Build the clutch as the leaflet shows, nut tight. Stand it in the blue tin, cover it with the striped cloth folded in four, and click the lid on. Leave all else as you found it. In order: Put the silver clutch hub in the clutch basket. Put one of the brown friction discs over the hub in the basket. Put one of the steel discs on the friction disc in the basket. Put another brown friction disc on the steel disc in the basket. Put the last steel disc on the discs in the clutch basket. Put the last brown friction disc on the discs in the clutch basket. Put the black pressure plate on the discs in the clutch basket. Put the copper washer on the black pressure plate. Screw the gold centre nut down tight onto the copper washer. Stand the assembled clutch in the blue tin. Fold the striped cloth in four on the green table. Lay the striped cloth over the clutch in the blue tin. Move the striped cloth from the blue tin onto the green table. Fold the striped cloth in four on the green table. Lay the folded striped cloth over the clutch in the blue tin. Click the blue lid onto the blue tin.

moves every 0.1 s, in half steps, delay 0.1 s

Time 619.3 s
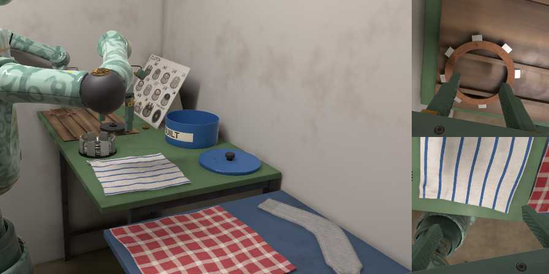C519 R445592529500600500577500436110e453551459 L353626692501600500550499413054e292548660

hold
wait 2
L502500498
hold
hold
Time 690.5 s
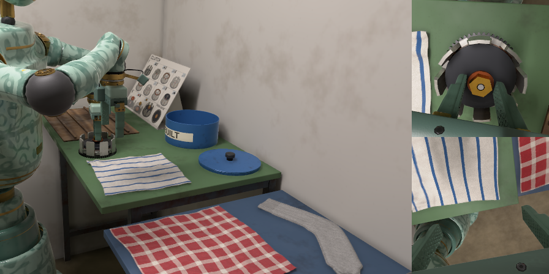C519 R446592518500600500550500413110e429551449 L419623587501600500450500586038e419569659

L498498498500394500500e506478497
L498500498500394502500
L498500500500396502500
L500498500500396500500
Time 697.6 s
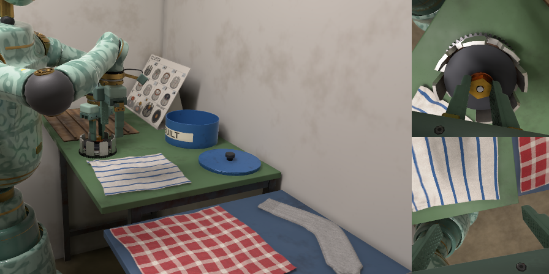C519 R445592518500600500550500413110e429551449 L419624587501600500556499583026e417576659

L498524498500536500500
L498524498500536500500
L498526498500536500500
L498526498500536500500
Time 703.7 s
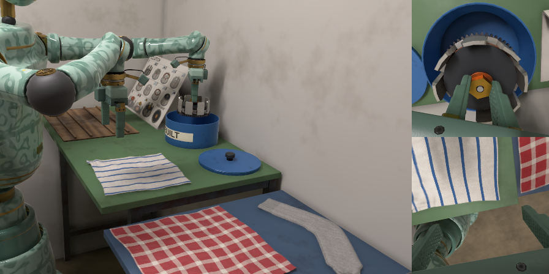C519 R446593518500600500550500413110e429551449 L501595634501600500487500599026e429552644

hold
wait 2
L496486499
L494486499
hold
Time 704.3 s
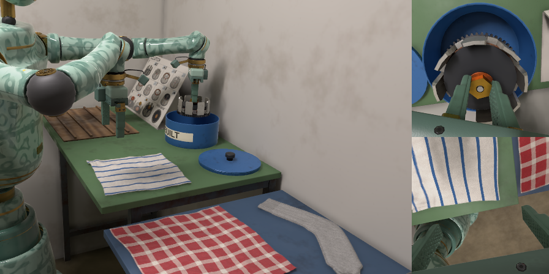C519 R446593518500600500550500413110e429551449 L500595634501600500487500599026e429552644

L496488499
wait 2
L498498498
L498512498
L496530499
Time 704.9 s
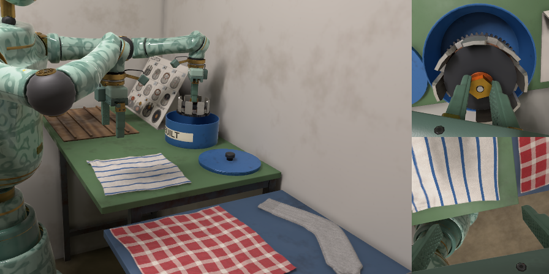C519 R446592518500600500550500413110e429551449 L500596634501600500487500599026e429553644

L496542499e497522506
L496550499e498524502
L498550498e500524498
L498550498e499526496
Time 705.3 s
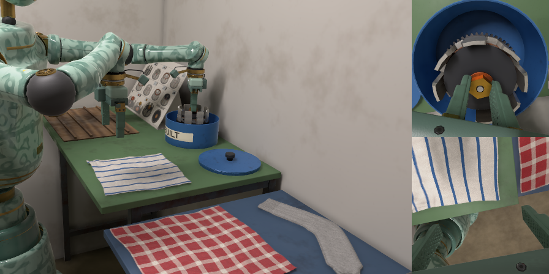C519 R446592518500600500550500413110e429551449 L501607634501600500487500599026e428559645

L498548498e499526494
L496540499e499522494
L496530499e499516494
L496518499e501510496
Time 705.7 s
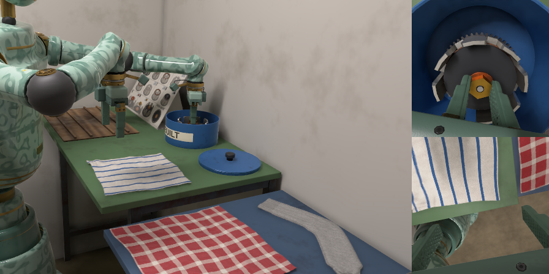C519 R446593518500600500550500413110e429551449 L501619634501600500487500599026e428564644

L498510498e501506496
L498504498e501502496
L498502498e501502496
Le500502500
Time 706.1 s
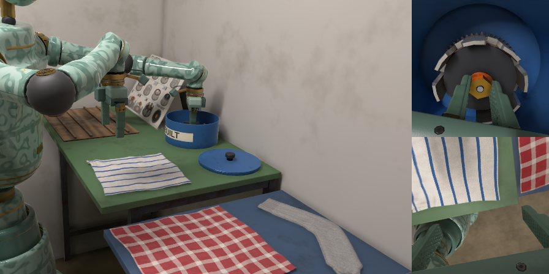C519 R446592518500600500550500413110e429551449 L501622634501600500487500599026e428565643

hold
hold
hold
L498490500
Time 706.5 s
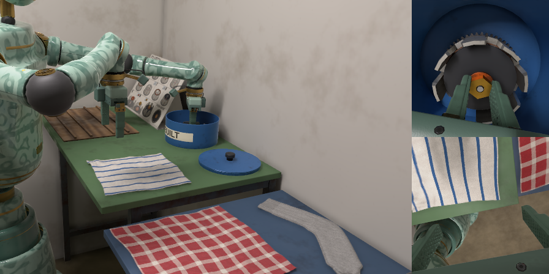C519 R446593518500600500550500413110e429551449 L501622634501600500487500599026e428565643

hold
hold
L498490498
L498488498
hold
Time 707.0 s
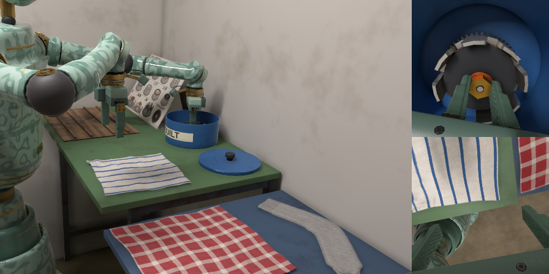C519 R446593518500600500550500413110e429551449 L501622634501600500487500599026e428565643

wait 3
R498498498500496500460 L498504498500500500516
R497498496500490500460 L498508498
R497500494500480500460 L496498501
R501500496500472500467 L498480502
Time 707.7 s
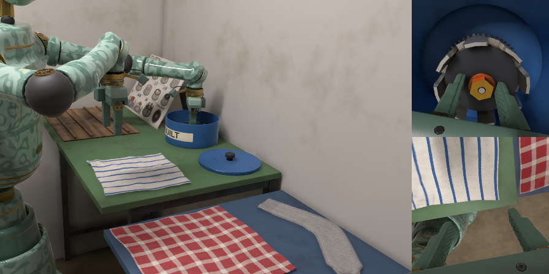C519 R445593517500600500556500417066e429552448 L501622633501600500487500599042e428566643

R501500494500466500500 L498448500
R499500492500462500500 L495424495500498500500
R499498490500460498500 L481426480500488500500
R499498492500462500500 L463446465500474500500
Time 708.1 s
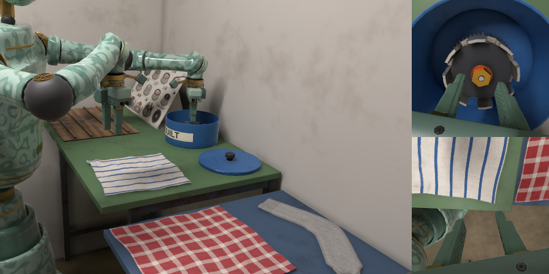C519 R446593515500600500576500435042e428554448 L499610632501600500484500599042e427560646

R499500494500462500500 L452472454500466500500
R501500492500462500500e498520498 L449488448500464502500
R501500492500462500500 L446498445498464502500
R501500492500462500500 L444498445498462502500e487486524
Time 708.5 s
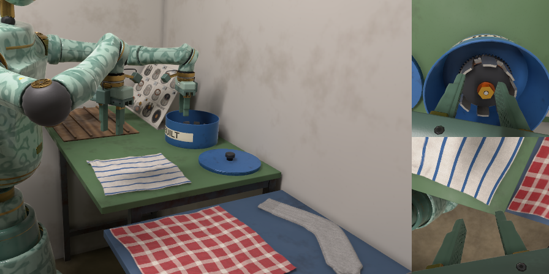C519 R446593514500600500591500458042e428558447 L489606622502600501460500592042e424559654

R501498492500462498500 L444500445498462502500e488482520
R499498492500462498500 L446500445500462502500
R501500492500462500500 L446502445500462502500
R501500492500462500500e495498493 L446504445498462502500
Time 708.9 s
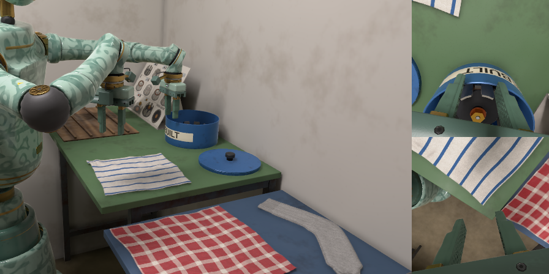C519 R446593512500600500599500485042e427560446 L478606611501600501437500578042e422556657

R501500492500462500500 L446506445498462500500
R499498492500462500500 L446508445500462500500
R499500492500462500500e495498493 L446510445500464502500
R501500492500462500500e495496493 L446512445498464502500
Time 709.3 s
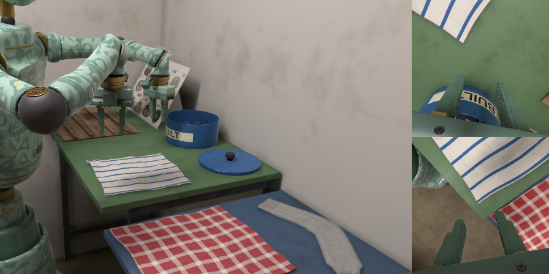C519 R447593510500600500599500516042e426560445 L466609598501600501417500556042e422553657

R501502492500462500500e495498495 L446512447498462502500
R501510492500462500500e493504493 L448510446500462500500
R499544494500470498500 L448512446500464500500
R499580496500480498500 L448512444500464500500
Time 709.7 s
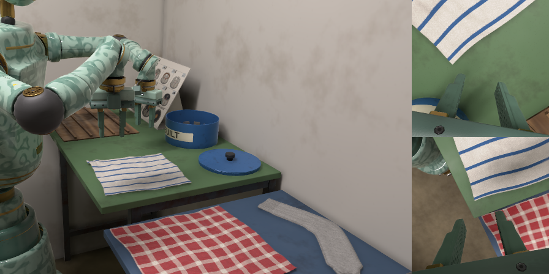C519 R447597509500600500593500538042e424562444 L456611589501600501406501535042e424551653

R498600498500490500500 L448512446498462502500
R498594500 L448510446498462502500
R498570500 L448512446500464500500
R500544500 L446512447500464500500
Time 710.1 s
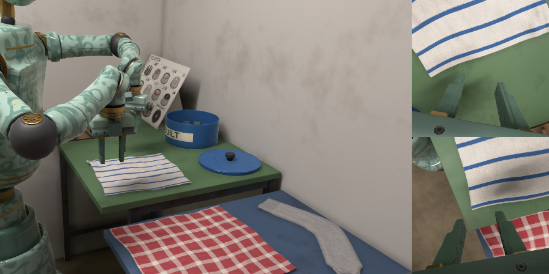C519 R447616509500600500591501542042e421576444 L446614577501600500400501508042e428549647

R500520500 L446512447500462500500
L448510446500462500500
L448510446500464500500
R498498500 L448510446498464500500
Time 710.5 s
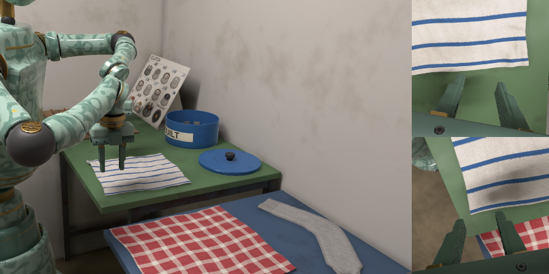C519 R447618509500600500591500542042e420577444 L435616566501600501402502482042e431546636

L451512450498466500500
L456510455500468502500
L467506468500476502500
L481502480500486500500
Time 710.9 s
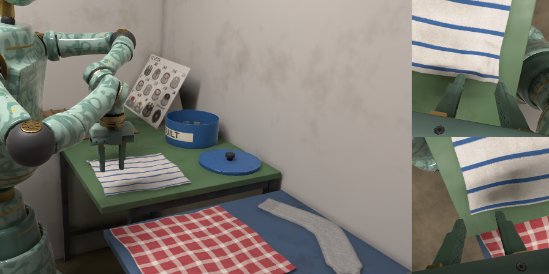C519 R447618509500600500591500542042e420577444 L426619557501600501408501461042e433544626

L491502491498494500500
hold
hold
hold
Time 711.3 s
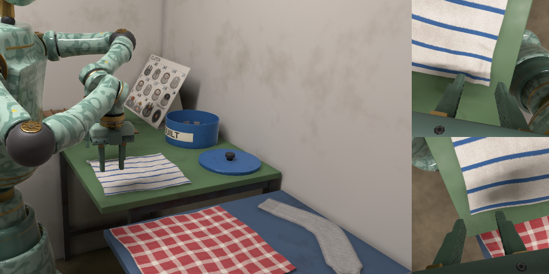C519 R447618509500600500591500542042e420577444 L425619556501600500409501458042e433544625

hold
hold
R498498500 L502500502
hold
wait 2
